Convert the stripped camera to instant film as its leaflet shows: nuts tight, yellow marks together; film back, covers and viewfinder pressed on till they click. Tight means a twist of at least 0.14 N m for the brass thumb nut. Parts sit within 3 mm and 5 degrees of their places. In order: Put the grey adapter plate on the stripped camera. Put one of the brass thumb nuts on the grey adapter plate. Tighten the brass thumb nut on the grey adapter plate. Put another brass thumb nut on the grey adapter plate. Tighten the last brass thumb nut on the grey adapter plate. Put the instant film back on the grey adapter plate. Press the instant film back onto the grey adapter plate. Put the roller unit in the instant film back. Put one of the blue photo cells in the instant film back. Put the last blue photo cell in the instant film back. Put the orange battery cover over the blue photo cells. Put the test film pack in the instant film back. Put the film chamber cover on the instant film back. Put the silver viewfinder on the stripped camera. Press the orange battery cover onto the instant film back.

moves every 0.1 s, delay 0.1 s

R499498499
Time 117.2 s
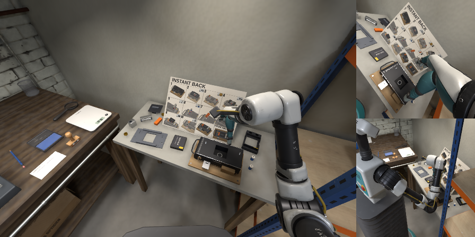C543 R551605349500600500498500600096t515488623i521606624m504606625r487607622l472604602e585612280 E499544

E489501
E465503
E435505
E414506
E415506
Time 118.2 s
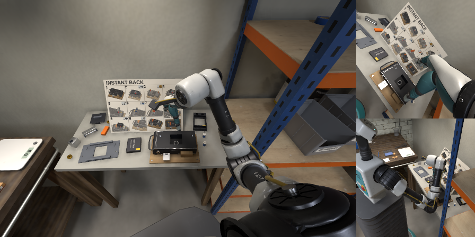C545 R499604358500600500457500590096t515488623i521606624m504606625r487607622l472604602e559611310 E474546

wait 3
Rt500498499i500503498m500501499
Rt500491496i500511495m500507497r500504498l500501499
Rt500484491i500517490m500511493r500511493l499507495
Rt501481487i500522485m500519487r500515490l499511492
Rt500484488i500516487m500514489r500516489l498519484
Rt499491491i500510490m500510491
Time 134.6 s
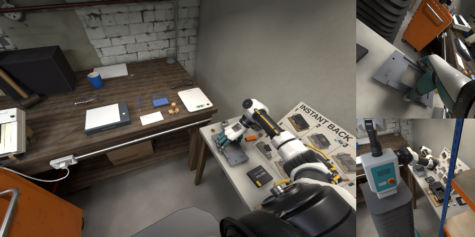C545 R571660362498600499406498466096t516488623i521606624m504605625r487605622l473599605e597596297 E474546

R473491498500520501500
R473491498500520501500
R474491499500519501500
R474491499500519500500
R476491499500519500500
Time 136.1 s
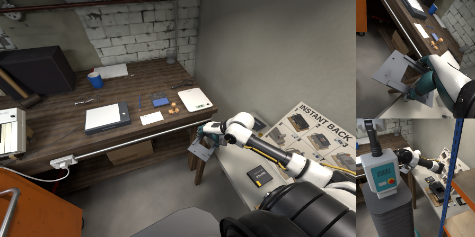C545 R541649362497600501425497566096t515488623i521606624m504605625r488605622l473599605e607595281 E474546

R498492499500520500500
R500492499500519500500
R501492499500519499500
R504492499500520499500
R504491499500520500500
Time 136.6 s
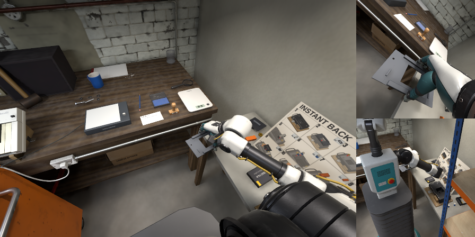C545 R541645361498600502453497588096t515488623i521606624m504605625r488605622l473599605e603602276 E474546

R506492499500519500500
R508492500500519499500
R509492500500519499500
R508491499500519499500
R508492499500520500500
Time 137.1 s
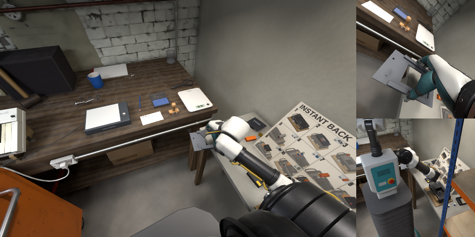C545 R546641361499600503487497599096t515488623i521606624m504605625r488605622l473599605e598609273 E474546

R508492499500519500500
R507493500500517499500
R505494500500513499500
R502496500500507500500
hold
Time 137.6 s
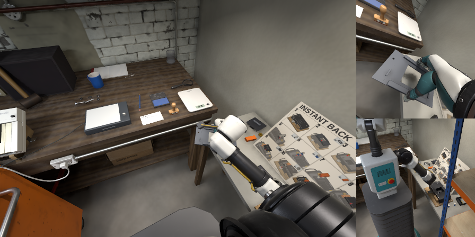C545 R550638361500600503519497598096t515488623i521606624m504605625r488605622l473599605e590616272 E474546

hold
R499499499499500499500
hold
R498498500
hold
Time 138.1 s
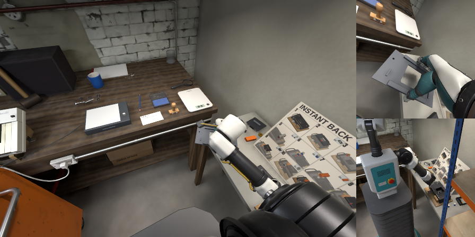C545 R551638361500600502521498598096t515488623i521606624m504605625r488605622l473599605e589616272 E474546

B500501495
B501502486
B501503476
B501504466
B502505457
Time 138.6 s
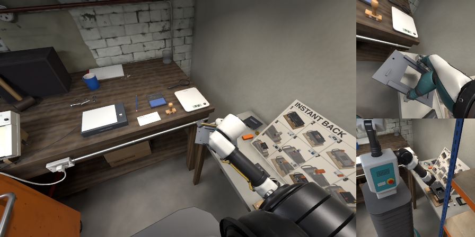C545 R551638361500600502521498598096t515488623i521606624m504605625r488605622l473599605e589616272 E474546

B503507448
B503508440
B503509435
B504509428
Rt498521504i500488503 B504510423
